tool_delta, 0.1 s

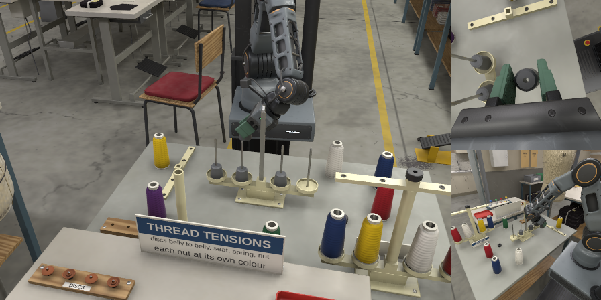R 47 618 1104, -68 71 21, 30 0 95, 34. Camera 1566, -1 53 85, 100 2 0

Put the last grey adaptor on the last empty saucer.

R480479442509500491497
